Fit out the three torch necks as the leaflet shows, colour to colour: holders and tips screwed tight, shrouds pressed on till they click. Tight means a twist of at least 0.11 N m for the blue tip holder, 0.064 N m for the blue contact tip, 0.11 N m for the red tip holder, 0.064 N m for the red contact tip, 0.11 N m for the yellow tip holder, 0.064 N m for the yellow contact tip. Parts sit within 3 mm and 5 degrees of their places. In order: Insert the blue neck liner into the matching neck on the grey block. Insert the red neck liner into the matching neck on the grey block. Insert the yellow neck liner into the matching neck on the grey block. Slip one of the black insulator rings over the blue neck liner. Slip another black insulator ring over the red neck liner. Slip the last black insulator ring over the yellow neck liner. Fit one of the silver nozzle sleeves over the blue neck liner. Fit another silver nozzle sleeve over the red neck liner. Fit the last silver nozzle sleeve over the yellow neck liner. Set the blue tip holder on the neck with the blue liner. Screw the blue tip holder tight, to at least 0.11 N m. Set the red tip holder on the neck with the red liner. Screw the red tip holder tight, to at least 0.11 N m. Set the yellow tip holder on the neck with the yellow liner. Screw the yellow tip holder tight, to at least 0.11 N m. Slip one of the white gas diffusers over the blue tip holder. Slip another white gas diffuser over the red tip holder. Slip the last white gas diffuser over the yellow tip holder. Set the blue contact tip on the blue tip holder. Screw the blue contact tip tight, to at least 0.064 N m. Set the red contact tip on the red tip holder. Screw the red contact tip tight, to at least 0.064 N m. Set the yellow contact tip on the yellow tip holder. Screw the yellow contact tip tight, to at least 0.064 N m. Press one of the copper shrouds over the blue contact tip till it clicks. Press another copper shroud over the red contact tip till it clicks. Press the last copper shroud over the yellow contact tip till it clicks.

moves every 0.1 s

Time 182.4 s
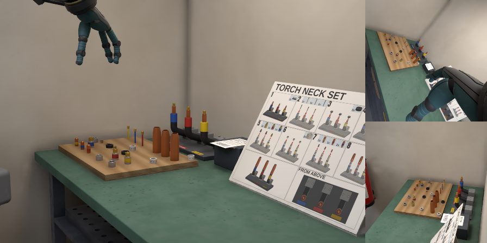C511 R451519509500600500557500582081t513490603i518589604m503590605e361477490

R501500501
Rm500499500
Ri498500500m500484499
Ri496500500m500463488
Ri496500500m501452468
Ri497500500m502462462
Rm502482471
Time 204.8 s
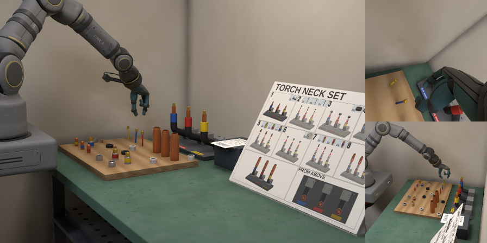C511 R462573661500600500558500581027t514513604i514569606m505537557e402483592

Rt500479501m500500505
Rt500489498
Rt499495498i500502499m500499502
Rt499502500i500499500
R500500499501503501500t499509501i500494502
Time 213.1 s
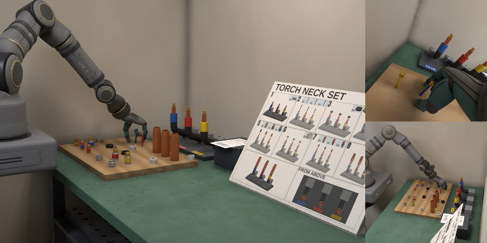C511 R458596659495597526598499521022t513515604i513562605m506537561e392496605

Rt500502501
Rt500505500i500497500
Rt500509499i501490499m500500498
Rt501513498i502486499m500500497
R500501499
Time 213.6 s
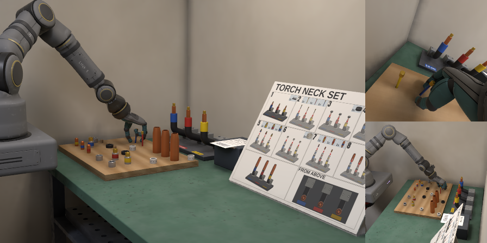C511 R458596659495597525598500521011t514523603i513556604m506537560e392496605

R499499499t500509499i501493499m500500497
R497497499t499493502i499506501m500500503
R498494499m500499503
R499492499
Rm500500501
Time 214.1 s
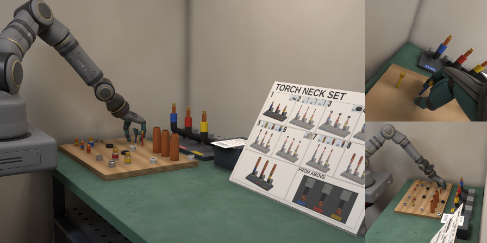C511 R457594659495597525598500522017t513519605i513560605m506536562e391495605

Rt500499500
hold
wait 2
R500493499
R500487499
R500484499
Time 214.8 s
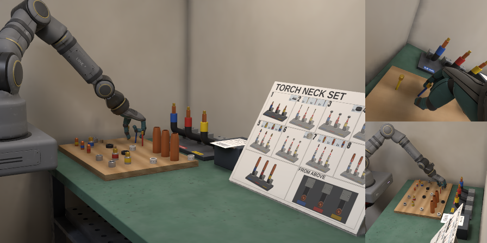C511 R457592659495597525598500522018t513518605i513561605m506536562e389494605

R500487500
R501492499
hold
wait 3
Rt500497500i500504501
Rt500488501i500513502
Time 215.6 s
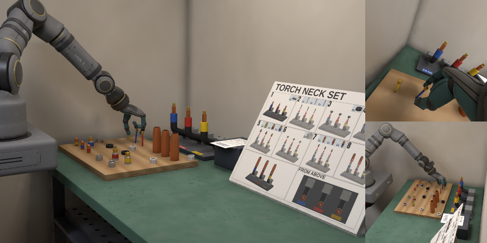C511 R457589659495597525598500522018t513518605i513561605m506536562e387493604

Rt500479501i500520501
Rt500476499i500524498
Rt500482498
Rt500489497
hold
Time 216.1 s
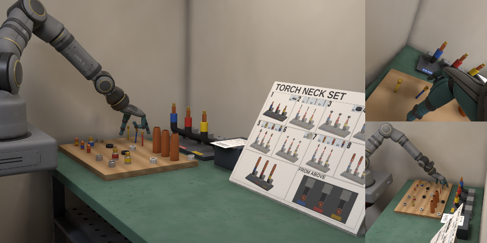C511 R457589659495597525598500522056t513493604i513587604m506536562e387493604

hold
Rt500499500
hold
hold
hold
R501496500499495500500t500503501i500493501
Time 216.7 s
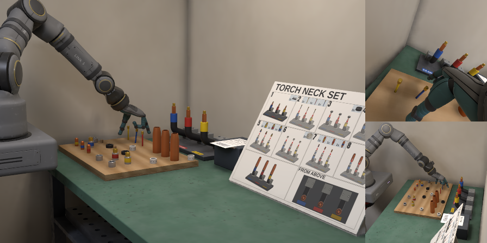C511 R457589659495597525598500522061t513489603i513589604m506536562e387493604

R502493500498490500500t500508501i500488496
R504491499497484499500t500511498i500485490
R505491499497480499500t500512493i500487487
R506491499497478498500t500512488i501490490
R506491500497477498500t500510488i501490495
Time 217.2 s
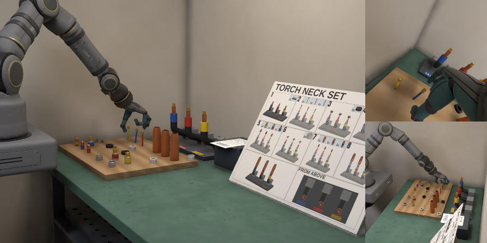C511 R458586659491598520591500542036t513504599i513569593m506536562e399487597

R507491500497477499500t500511492i501490499
R508493500497479499500t501511496i501495500
R508498499498485499500t501510498i500496500
R505505499t500501499i500496499
R503507499t500497500i500498500
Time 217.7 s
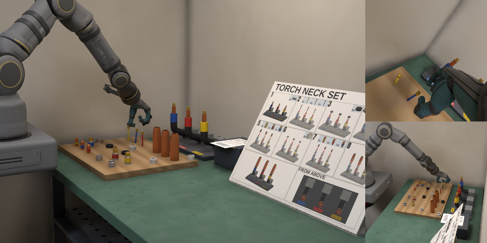C511 R461585659489599513576500565017t514518590i514559591m506536562e412486589

Rt500499500
Rt501502500
Rt500504500
Rt500501500
Rt500502499i501497499m500500499
Rt500502500i500501500m499500500
R500500500i500501500
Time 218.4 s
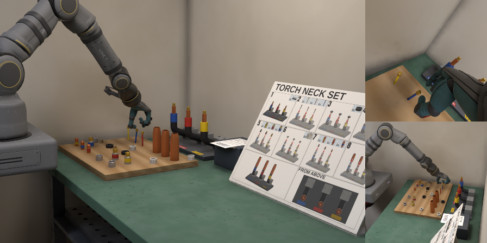C511 R461586659489599513576500565015t514519590i514557591m505536562e413486589

Rm500500501
hold
R500500499
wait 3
R498503501t501505500i501495500
R496505502
R495507502i500495500
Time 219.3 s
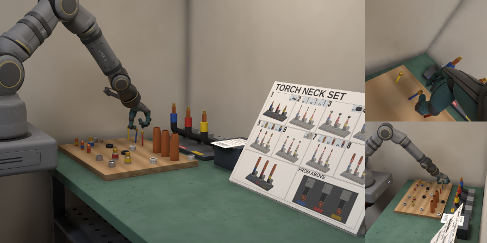C511 R460587659489599513576500565010t514523591i515556592m505536563e413487589

R497506501i500495500
R499505500i500495500
Rt500501500i501495500
Rt500502500i501495500
R500501499t500503500i501495500
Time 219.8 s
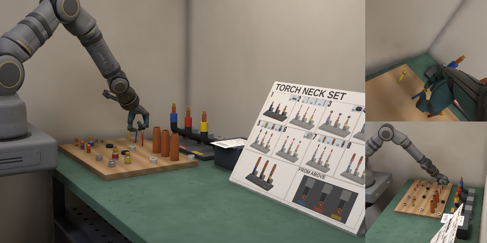C511 R460589659489599513576500565004t515526591i516549592m505536563e414488590

Rt500503500i500495500
Rt500504500i500495500
Rt500500499i500499499
Rt500502498i501498498m500500499
Rt500505497i501496496m500500497
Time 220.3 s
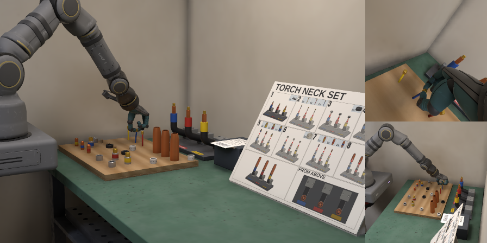C511 R460589659489599513576500565001t515527591i516546592m505536562e414488590

Ri501495497
Rt501506498i501494498m500500497
R501497499i501494498m500500497
R501491499t501506498
R501484499i501494497m500500497
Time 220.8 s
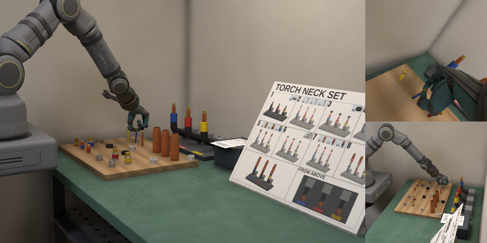C511 R460589659489599513576500565000t515528590i516545592m506537558e414488590

R501475500
R503469501499499500500
R510460504498499499500m500500498
R519452508496500497500
R529447512495500496500
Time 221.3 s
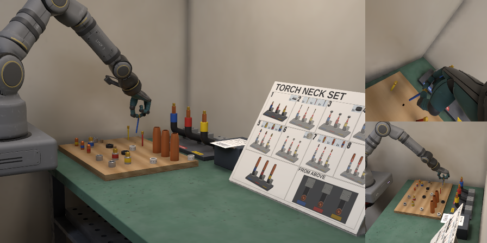C511 R463575660490599511576500565000t515528590i517544592m506537555e405483590

R536447515494500495500m500501498
R541450516494500494500
R544453517494500494500
R544456517494500495500
R543461516495500496500
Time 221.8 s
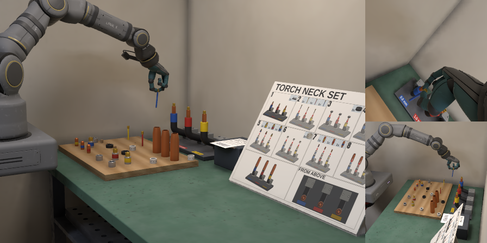C511 R477556666497600503576500565000t515529590i517544592m506538553e405489597

R536471513
R527480510499500498500
R518490506
R511496504
hold
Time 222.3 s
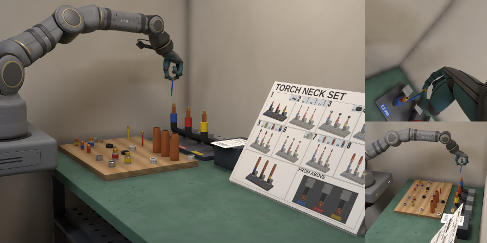C511 R491546671500600499576501565000t515529590i517544592m506538553e415500599

hold
hold
hold
R501503499503500499500
R501506499505500498500
R501508499507500497500
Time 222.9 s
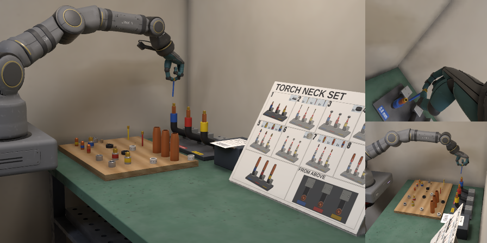C511 R491547672501600502576498565000t515529590i517544592m506538553e415500599

R500508499507500496500
R501509499507500496500e491490499
R501509499506500497500
R501507499504500498500
R500505499
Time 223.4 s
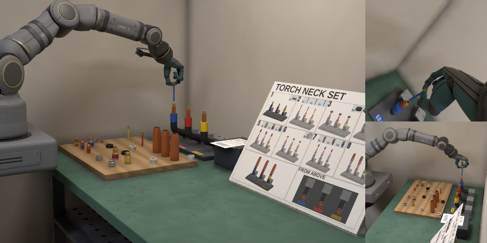C511 R491551672505599510575489565000t515529590i517544592m506538553e411496598

R500503499
hold
hold
Rt502506497i500494496
hold
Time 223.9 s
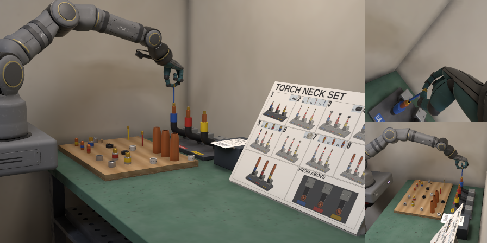C511 R491552672506599511575488565000t515528590i517544592m506538553e411495598

hold
R501500499
R501500498
R501501498
R500502498
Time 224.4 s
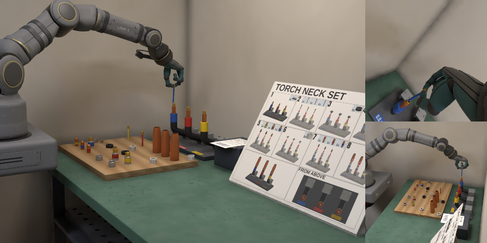C511 R492552672506599511575488565000t516529590i516544592m506538553e411495598

R500502499
R500503500
hold
R500503499
hold
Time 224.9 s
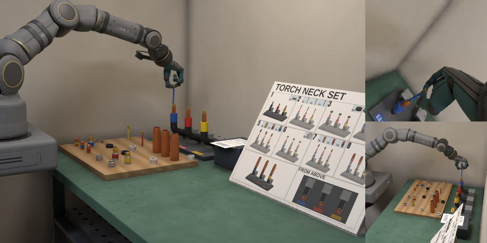C511 R491553672506599511575488565000t516529590i516544591m506538553e411495598

hold
hold
R501500500
R501498500t501505499
R501497499
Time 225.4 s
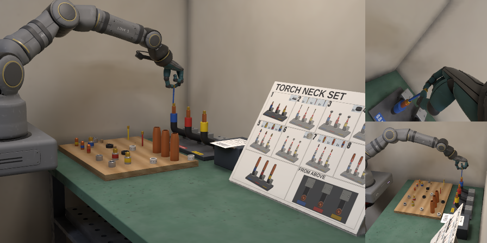C511 R491553672506599511575488565000t516529590i516544591m506538553e411496598

R502496499
hold
hold
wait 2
R500500499500500499500
R499500499499500498500
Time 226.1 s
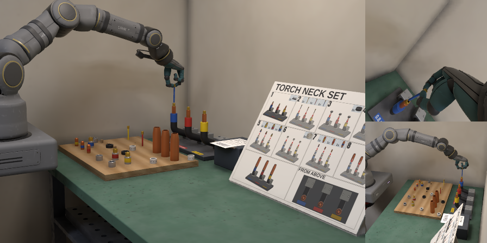C511 R492552672506599511575488565000t516528590i516544591m506538553e411495598

R499501499
R500501499
R501502499
R501503499
hold
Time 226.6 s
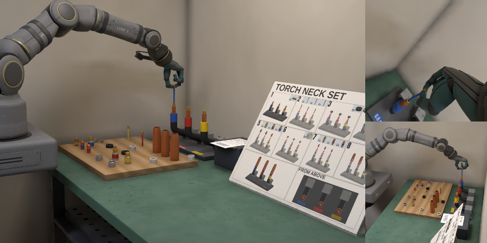C511 R492553672508599510575487565000t516528590i516544591m506538553e411495599

R500502499
hold
hold
hold
R500501499
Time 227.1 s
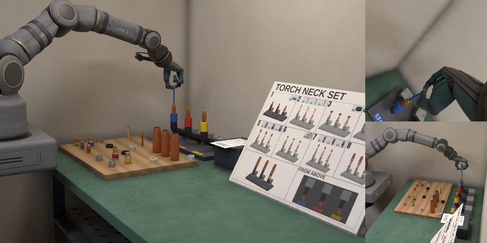C511 R492554672508599510575487565000t516528590i516544591m506538553e411496599

R500502499
R500505499t499506498
R500508499
R501511499
R500514499
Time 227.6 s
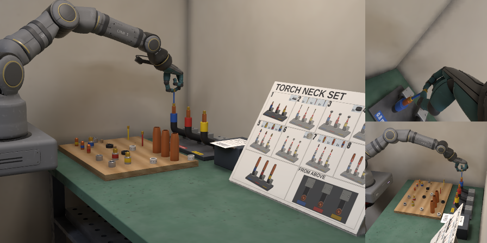C511 R492557672508599510575488565000t515528590i516544592m506538553e411496599

R501515499
R500516499
R501516499
R500516499
R500514499
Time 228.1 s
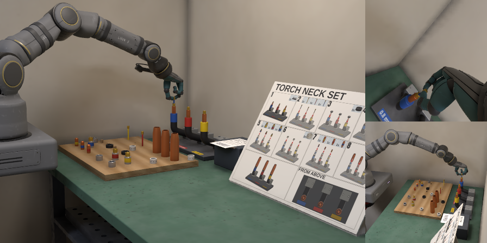C511 R492564672508599510575488565000t515528590i516544592m506538553e412498600

R500511499
R501507499
R501504499
R500502499
R500501499
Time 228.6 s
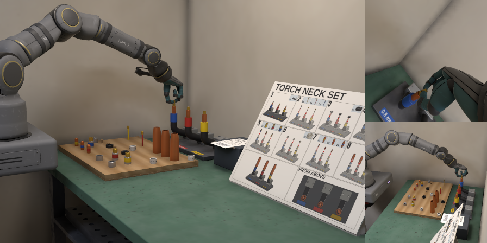C511 R491566672508599510575487565000t515529590i516545592m506538553e413499600

hold
hold
Rt501503499i501497498
R501500499t500500501i500499500
R501499500t500499500i500501500
R501497500t500498500i500502500
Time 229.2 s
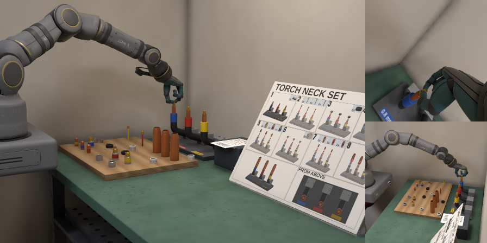C511 R492566672508599510575487565001t515528590i516546592m506538553e413499600

R500491499t500497500i500502499
R500483498t500497500i500503500
R496476495499500500500t499492501i498510500m500499503
R491475491499500501500t499492501i498511500m500499506
R480485482498500502500t499495500m500498506
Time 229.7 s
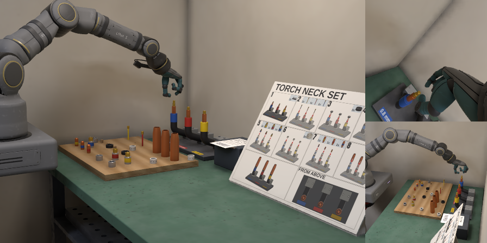C511 R490559670507599509575488565014t514520591i515556592m506536557e411496599

R471499472497499503500m500500505
R463515465496499503500m500500504
R461527463495499503500t500501500
R461536464495499504500
R464542466494499504500
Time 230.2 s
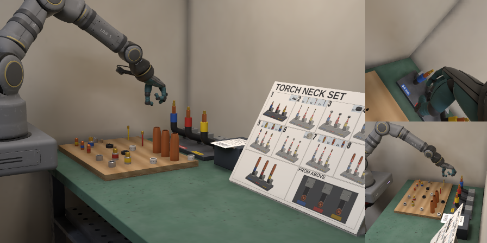C511 R474567656503600504575495566015t514520591i514558592m506536562e403483592

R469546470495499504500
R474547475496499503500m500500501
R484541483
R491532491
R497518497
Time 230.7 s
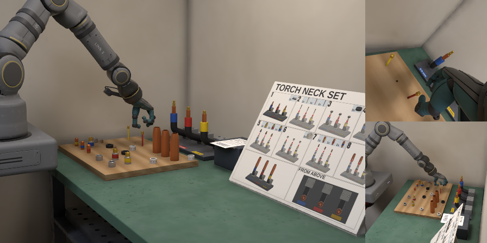C511 R466584648500600500574500567014t514520591i514558592m506536563e406483590

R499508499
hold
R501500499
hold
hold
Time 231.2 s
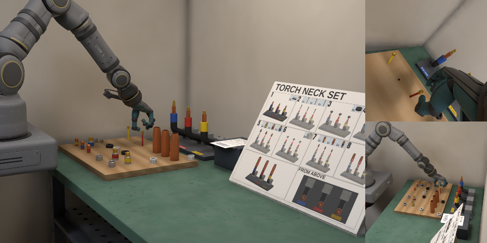C511 R465586648500600500574500567014t514520591i514558592m506536563e407484590

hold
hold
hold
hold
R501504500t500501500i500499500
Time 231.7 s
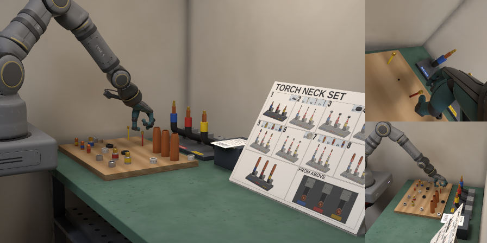C511 R465586648500600500574500567014t514520591i514558592m506536563e407484590

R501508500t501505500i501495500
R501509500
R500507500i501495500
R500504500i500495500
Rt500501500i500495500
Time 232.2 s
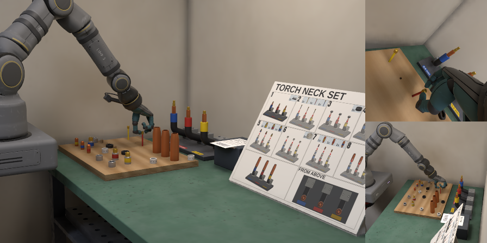C511 R465589648500600500574500567006t515525591i515552592m506536563e409485591

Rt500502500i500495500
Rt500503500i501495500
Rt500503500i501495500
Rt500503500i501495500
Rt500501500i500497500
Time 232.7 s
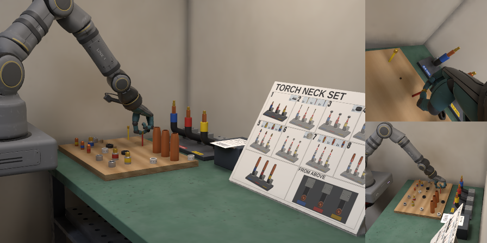C511 R466589648500600500574500567001t515528591i516546592m506536563e409485591

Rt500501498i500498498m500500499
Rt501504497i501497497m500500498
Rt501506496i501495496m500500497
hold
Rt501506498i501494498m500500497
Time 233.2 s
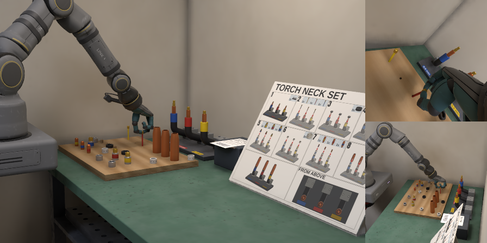C511 R466589648500600500574500567000t515528590i516545591m506536560e409485591

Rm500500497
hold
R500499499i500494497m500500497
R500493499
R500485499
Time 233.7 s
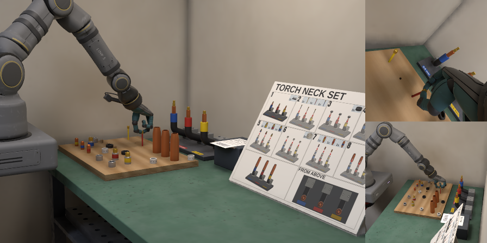C511 R466588648500600500574500567000t515528590i516545592m506536556e409485590

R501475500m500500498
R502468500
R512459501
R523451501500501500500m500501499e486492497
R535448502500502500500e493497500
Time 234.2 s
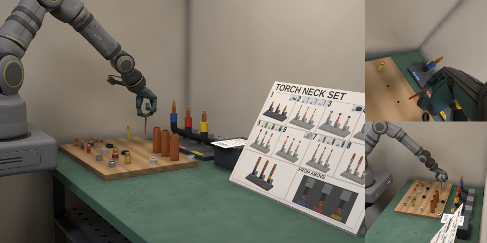C511 R470572648500600500574500567000t515528590i516545592m506537554e403481588

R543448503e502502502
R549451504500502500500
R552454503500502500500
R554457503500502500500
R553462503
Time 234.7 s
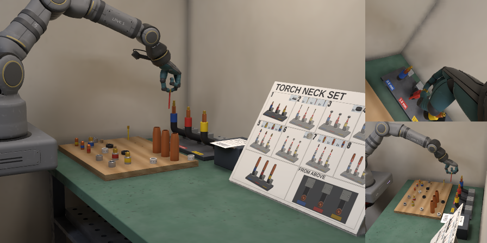C511 R491552650500600499576501565000t515528590i516545592m506537553e408484590

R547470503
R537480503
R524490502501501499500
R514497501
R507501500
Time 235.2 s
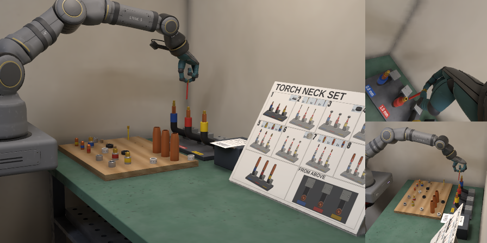C511 R503546651500600500577500564000t515528590i516545592m506537553e418493592

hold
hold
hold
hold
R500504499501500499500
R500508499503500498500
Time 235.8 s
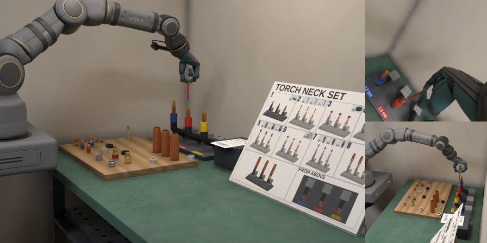C511 R504546651501600500577499564000t515528590i516545592m506537553e418493592

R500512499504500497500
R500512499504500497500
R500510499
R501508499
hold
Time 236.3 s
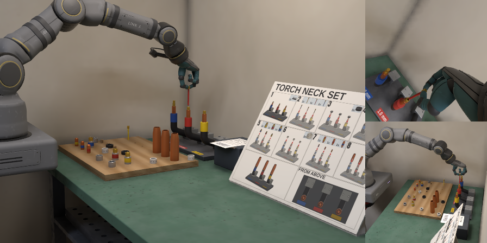C511 R504551651504600504577494564000t515528590i516545592m506537553e417492591

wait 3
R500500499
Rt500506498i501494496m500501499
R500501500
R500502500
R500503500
